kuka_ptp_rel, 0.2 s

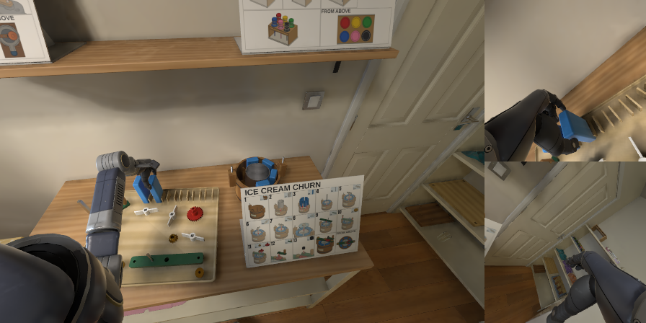R joints 105 84 -58 139 58 -85 43, 357 -401 1280, 26 -33 -91, 89 -29 36, 96, tips 15 -12 123, 21 106 124, 4 106 125, -13 107 122, -28 104 102. L joints 64 38 -36 72 28 -67 -10, 512 527 988, 0 0 -100, -94 -33 0, 39, tips 15 -10 124, 15 -85 126, 6 -43 74, -10 -40 66, -21 -39 60. Torso joints 732. Base. Camera 111 23 1597, 69 20 -69, 28 -96 0

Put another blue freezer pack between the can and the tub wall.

L: GRIP(34.0)
L: SET_thumb({thumb_x 0.1, thumb_y -3.1, thumb_z 0.0})
L: SET_index({index_x 0.0, index_y 3.6, index_z 0.0})
